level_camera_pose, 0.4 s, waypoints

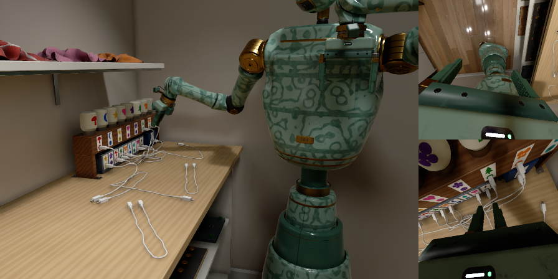R -252 266 1488, -47 86 21, 42 1 91, 21. L 355 54 846, 0 100 0, -83 0 56, 110. Base. Camera 412, 0 22 97, 100 0 0
R437567622453586521542501591021 L589513462500600500417500556110 B500500500

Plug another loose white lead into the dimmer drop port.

R456576596469587539578500562021
